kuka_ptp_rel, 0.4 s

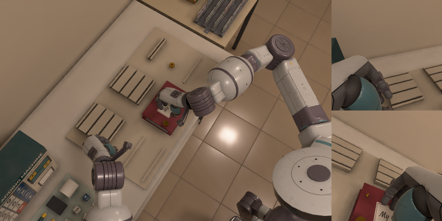R joints 126 37 -78 121 58 -98 83, 697 -37 99, 0 -1 -100, 100 -9 0, 34, tips 20 31 153, 34 85 154, 9 85 154. L joints 119 66 -60 112 83 -75 65, 738 261 207, -2 -46 -89, -99 -14 9, 17, tips 21 -39 153, 30 -76 155, 6 -76 155. Torso joints 282. Base. Camera 413 494 1386, 20 -37 -91, -76 -64 9

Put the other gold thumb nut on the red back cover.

R: PTP_REL {A1 -0.71, A2 6.60, A3 0.39, A4 -5.51, A5 -0.27, A6 5.03, A7 -7.84}
L: PTP_REL {A1 0.08, A2 0.09, A3 0.09, A4 0.02, A5 0.11, A6 -0.04, A7 -0.05}
L: GRIP(16.5)
SET_torso({t1 -0.9})
